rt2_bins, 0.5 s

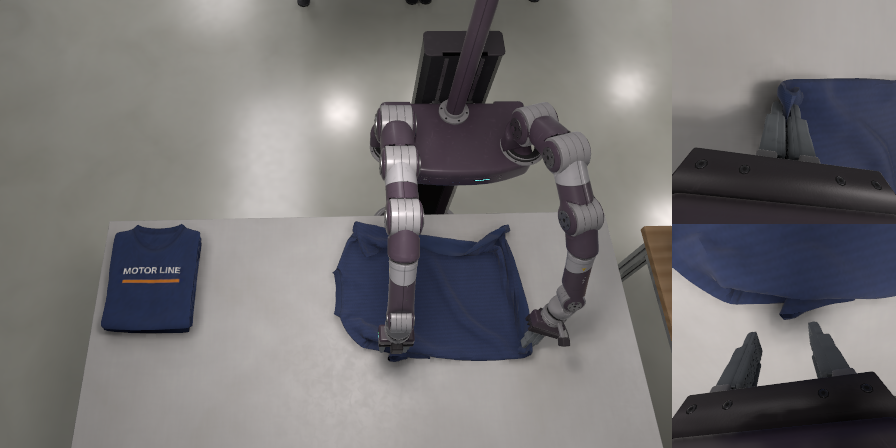R 588 -188 111, 8 0 -100, -1 100 0, 56. L 558 227 31, 37 -34 -87, -19 -94 29, 7. Base. Camera 967 -342 1732, -43 -1 -90, 0 100 -1

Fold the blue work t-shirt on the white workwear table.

0 131 130 105 128 119 128 104 128 128 128 128 128 128 247 128 128 128
